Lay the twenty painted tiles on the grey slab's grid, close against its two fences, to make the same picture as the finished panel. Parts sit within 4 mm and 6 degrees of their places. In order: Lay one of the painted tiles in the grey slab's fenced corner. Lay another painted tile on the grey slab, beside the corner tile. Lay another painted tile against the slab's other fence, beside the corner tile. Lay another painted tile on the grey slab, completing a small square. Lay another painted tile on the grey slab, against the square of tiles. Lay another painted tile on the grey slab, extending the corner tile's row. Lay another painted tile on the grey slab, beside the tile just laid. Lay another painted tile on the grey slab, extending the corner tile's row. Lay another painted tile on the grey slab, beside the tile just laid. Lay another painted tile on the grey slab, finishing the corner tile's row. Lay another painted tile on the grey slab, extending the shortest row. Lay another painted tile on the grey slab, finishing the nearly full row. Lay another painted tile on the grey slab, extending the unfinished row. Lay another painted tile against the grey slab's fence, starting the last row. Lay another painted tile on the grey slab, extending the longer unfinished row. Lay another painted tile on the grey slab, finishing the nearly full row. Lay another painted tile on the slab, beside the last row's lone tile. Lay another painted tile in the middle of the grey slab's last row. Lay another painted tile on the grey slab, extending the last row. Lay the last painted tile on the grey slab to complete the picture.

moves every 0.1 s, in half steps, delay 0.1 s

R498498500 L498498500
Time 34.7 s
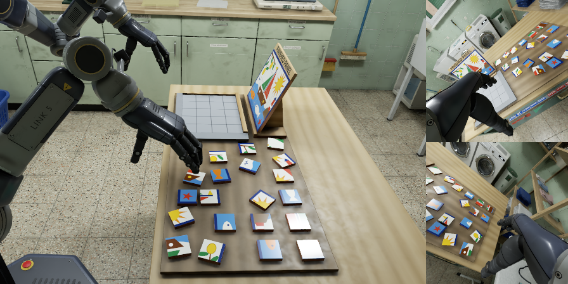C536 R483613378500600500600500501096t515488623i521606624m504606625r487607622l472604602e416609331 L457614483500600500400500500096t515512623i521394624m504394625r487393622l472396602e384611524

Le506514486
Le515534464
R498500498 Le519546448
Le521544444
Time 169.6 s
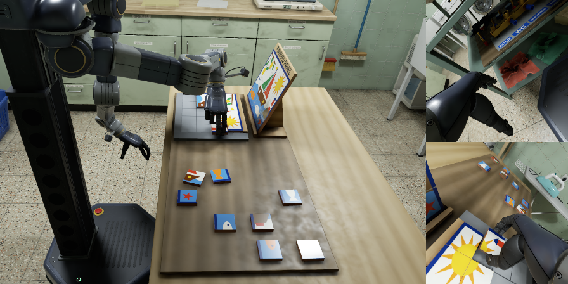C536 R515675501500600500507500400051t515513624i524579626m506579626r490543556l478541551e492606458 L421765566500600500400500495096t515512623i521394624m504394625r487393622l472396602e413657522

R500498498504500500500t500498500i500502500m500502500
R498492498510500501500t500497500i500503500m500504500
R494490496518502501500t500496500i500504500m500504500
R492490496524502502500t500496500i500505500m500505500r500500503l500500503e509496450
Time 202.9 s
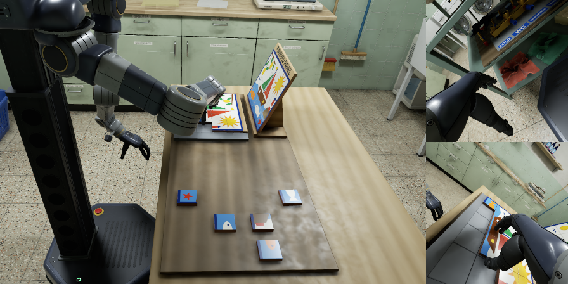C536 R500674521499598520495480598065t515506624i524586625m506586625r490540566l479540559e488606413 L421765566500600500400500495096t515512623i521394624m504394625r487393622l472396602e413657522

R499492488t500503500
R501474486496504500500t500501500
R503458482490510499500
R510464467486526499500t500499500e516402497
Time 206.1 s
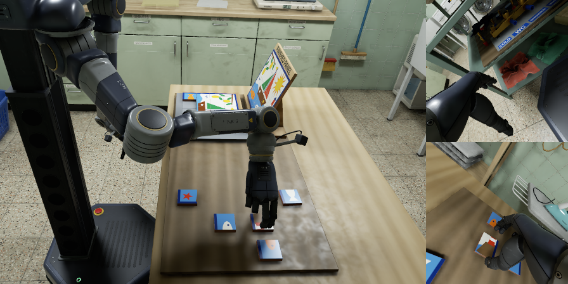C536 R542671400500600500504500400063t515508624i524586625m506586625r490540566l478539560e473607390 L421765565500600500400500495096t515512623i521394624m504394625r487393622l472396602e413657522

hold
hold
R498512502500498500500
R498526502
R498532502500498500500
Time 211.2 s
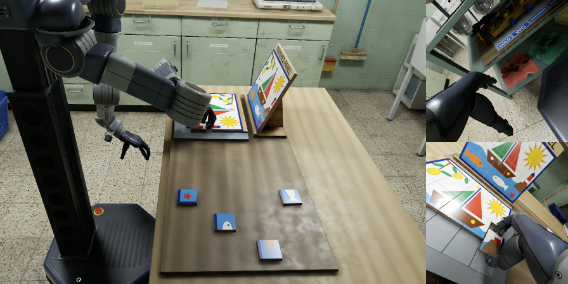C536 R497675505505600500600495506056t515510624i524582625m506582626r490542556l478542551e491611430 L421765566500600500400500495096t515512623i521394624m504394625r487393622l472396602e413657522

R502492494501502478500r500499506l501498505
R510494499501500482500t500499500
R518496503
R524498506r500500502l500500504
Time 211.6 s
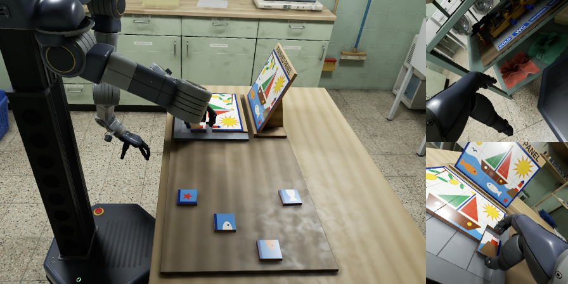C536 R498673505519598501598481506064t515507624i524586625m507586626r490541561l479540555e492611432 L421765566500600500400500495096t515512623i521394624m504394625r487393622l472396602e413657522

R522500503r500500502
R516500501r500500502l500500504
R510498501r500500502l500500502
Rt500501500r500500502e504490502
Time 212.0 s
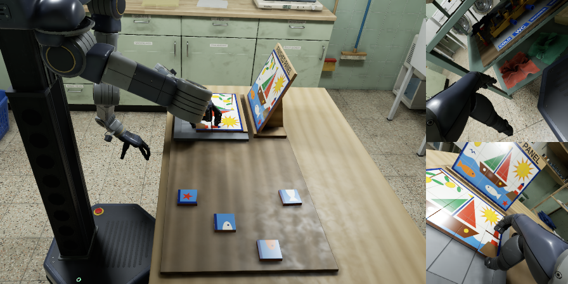C536 R503674505519598501598481506064t515507624i524586625m507586626r490541564l478539559e492610431 L421765566500600500400500495096t515512623i521394624m504394625r487393622l472396602e413657522

Rr500500502l501500500
hold
R496500500t500502500
R490498499
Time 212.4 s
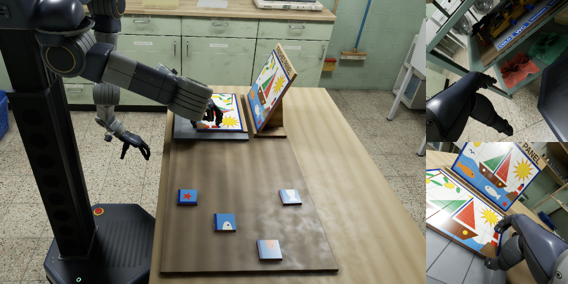C536 R503673506519598501598481506065t515506624i524586625m507586626r490540566l479539559e492609432 L421765566500600500400500495096t515512623i521394624m504394625r487393622l472396602e413657522

R486492497t500503500
R492474494500502502500t500501500
R505458484500502506500
R520464461499502512500t500499500
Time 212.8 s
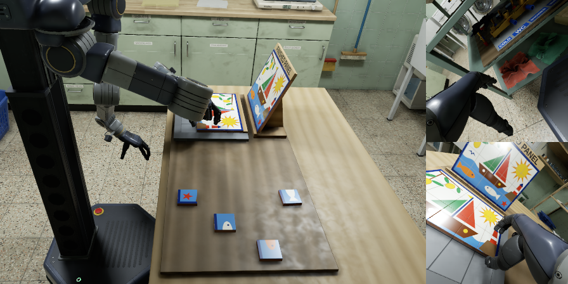C536 R502670505518598501598482505062t515508624i524586625m507586626r490540566l479539559e492608430 L421765566500600500400500495096t515512623i521394624m504394625r487393622l472396602e413657522

R534478436499504516500e491468421
R546490411499508518500e478468396
R553496393501508518500e463466385
R553500383501506514500e451464387
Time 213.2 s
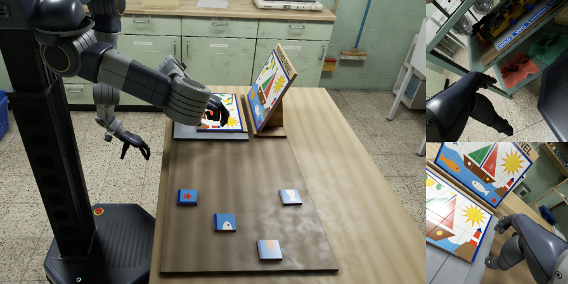C536 R510666489506600500600494501063t515508624i524586625m507586626r490540566l479539559e488601409 L421765566500600500400500495096t515512623i521394624m504394625r487393622l472396602e413657522

R552500379499506510500e443466394
R548498379500506504500e434468402
R546498377e427468411
R544498377500502500500e427470425
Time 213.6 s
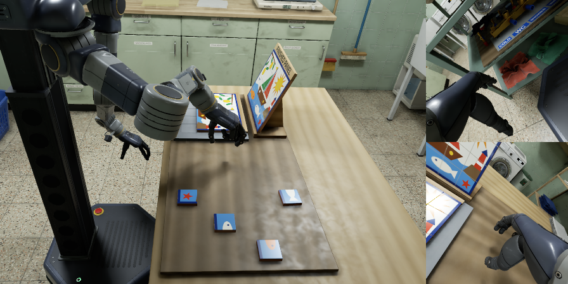C536 R522666459500600500600500497063t515508624i524586625m507586626r490540566l479539559e474593387 L421765566500600500400500495096t515512623i521394624m504394625r487393622l472396602e413657522

R544498377e430470439
R540498374e433464450
R538500374e440466460
R536500374e448468471
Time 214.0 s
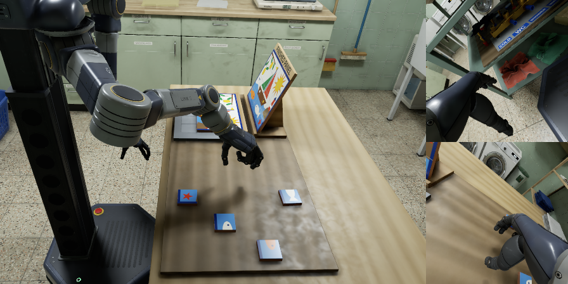C536 R530666435500600500600500496063t515508624i524586625m507586626r490540566l479539559e459586375 L421765565500600500400500495096t515512623i521394624m504394625r487393622l472396602e413657522

R534498374500498500500e457466479
R530498374498496500500e463466484
R528498376498494498500e475474490
R526500379500492498500e477492491
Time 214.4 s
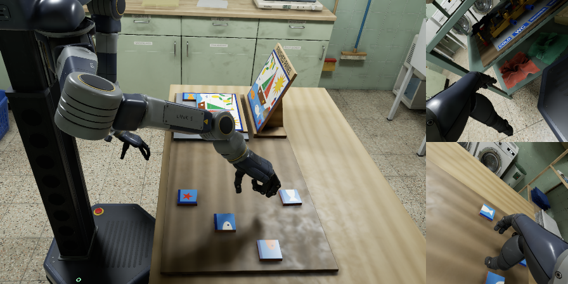C536 R538666407499600500600501498063t515508624i524586625m507586626r490540566l479539559e451579371 L421765565500600500400500495096t515512623i521394624m504394625r487393622l472396602e413657522

R523502385500492500500
R518508405500494500500
R513518427500494500500
R507522452498494500500
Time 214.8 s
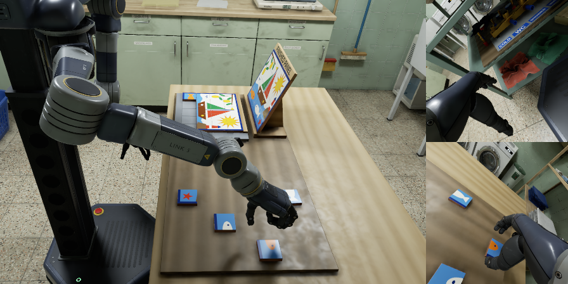C536 R543668384500600501600500503063t515508624i524586625m507586626r490540566l479539559e446587370 L421765565500600500400500495096t515512623i521394624m504394625r487393622l472396602e413657523

R502518472
R501510490
R498502500
hold
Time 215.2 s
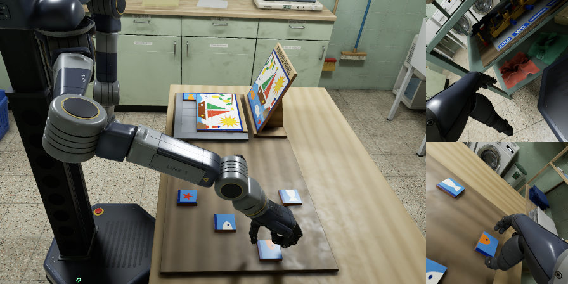C536 R544672378500600500600500505063t515508624i524586625m507586626r490540566l479539559e446591370 L421765565500600500400500495096t515512623i521394624m504394625r487393622l472396602e413657523

hold
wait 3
R500496504
hold
hold
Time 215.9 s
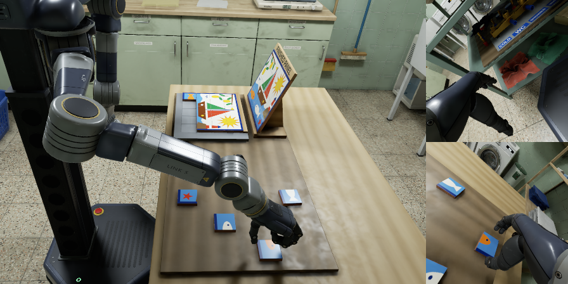C536 R544671379500600500600500505063t515508624i524586625m507586626r490540566l479539559e446591370 L421765565500600500400500495096t515512623i521394624m504394625r487393622l472396602e413657523

hold
R498514502e506502502
R498528502
R498532502
R498528502t500504500i500496500m500496500
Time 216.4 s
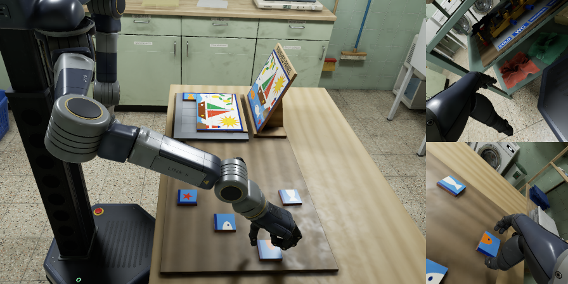C536 R544675379500600500600500505063t515508624i524586625m507586626r490540566l479539559e447593370 L421765565500600500400500495096t515512623i521394624m504394625r487393622l472396602e413657522

R498518502t500505500i500495500m500495500
R498508502m500495500
R498504502t500504500i500495500m500495500
Rt500504500i500495500m500495500
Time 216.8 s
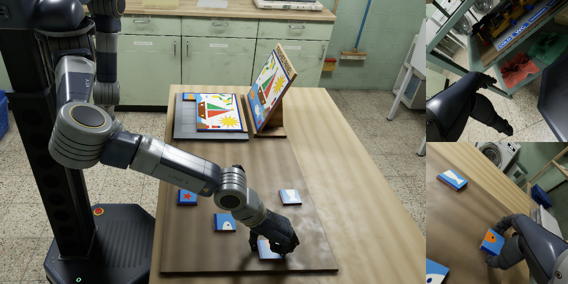C536 R544679379500600500600500505054t515512624i524581625m506581626r490540566l479539559e448596371 L421765565500600500400500495096t515512623i521394624m504394625r487393622l472396602e413657523

Rt500499500i500495500m500498500
Rt500503500i500499500
Rt500509499i499498500m500497499r500500498l500500498
Rt501514499i499497500m500495499r500500497
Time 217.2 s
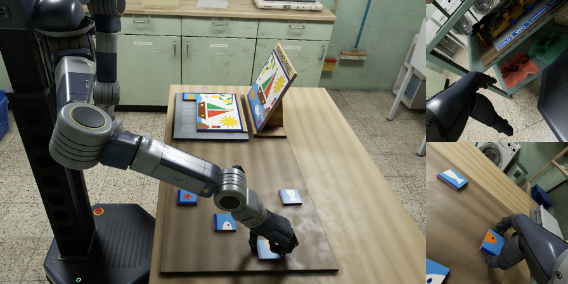C536 R544679379500600500600500505052t515512624i524579626m507579626r490540565l479539559e448596371 L421765565500600500400500495096t515512623i521394624m504394625r487393622l472396602e413657523

R498494504l501500497
R497474508t501513499i500493499m500493499r500500497
R493452518r500500497l501500498
R483440541l500500498e493434492
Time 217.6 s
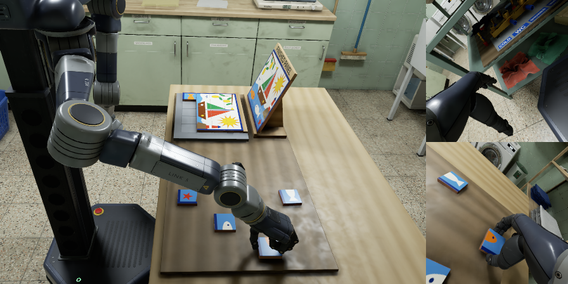C536 R544675380500600500600500505050t515514625i524579626m507579626r490540562l479540556e447592370 L422765565500600500400500495096t515512623i521394624m504394625r487393622l472396602e413657523

R472440568r500500497l500500498
R462458594
R457480611r500501497l500501498
R452496623
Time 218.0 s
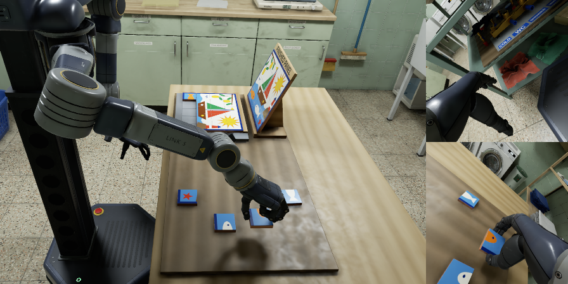C536 R536666399500600499600500505050t515513625i524579625m507579626r490540559l479540554e447576371 L421765565500600500400500495096t515512623i521394624m504394625r487393622l472396602e413657522

R450498627
R452498627r500501498l500501498
R452498625
R452498625e539548517
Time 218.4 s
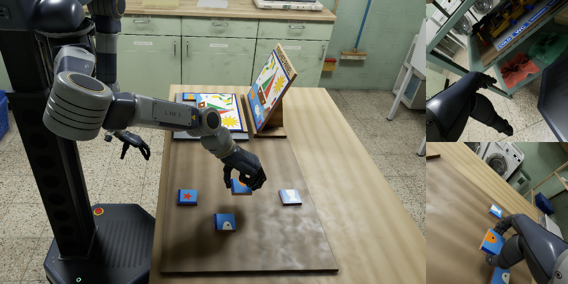C536 R526666426500600500600500505050t515513625i524579625m507579626r490542557l478541552e450584371 L421765565500600500400500495096t515512623i521394624m504394625r487393622l472396602e413657522

R452498625r499501499e556542528
R452498625e568542538
R450498625e577546553
R450500625e584550569
